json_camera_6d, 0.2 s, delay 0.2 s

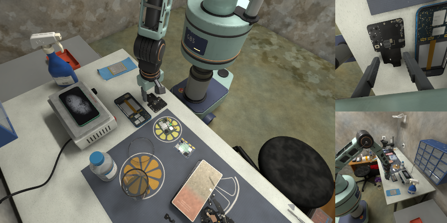R -68 -62 708, -7 54 84, -73 55 -41, 51. Camera 579, 7 -54 -84
{"arm": {"position": [-0.068, -0.062, 0.708], "rotation": [0.679, 0.642, -0.355, -0.731, 0.547, -0.408], "gripper": 0.051}}

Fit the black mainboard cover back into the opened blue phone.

{"arm": {"position": [-0.070, -0.056, 0.719], "rotation": [0.679, 0.643, -0.355, -0.731, 0.546, -0.409], "gripper": 0.048}}
